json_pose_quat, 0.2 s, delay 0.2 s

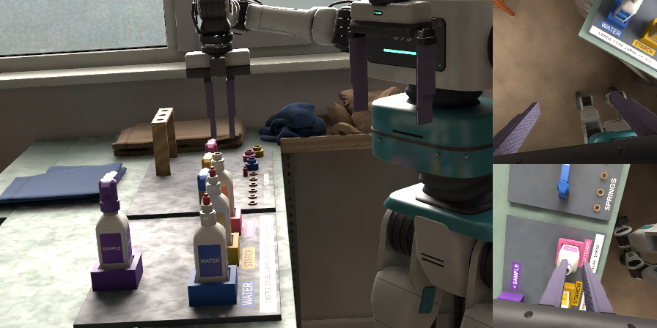R 369 -299 220, 1 1 -100, -84 55 0, 26. L 361 187 333, 0 0 -100, 0 -100 0, 128. Base. Camera 1236 1092 610, -53 -80 -27, -82 57 -6
{"right": {"position": [0.369, -0.299, 0.220], "rotation": [0.004, -0.475, 0.880, 0.002], "gripper": 0.026}, "left": {"position": [0.361, 0.187, 0.333], "rotation": [0.001, 1.000, 0.001, 0.000], "gripper": 0.128}, "base": [0.000, 0.000, 0.000]}

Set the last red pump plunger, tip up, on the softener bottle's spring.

{"right": {"position": [0.307, -0.375, 0.197], "rotation": [0.000, -0.484, 0.875, 0.001]}, "left": {"rotation": [0.000, 1.000, 0.001, 0.000]}}
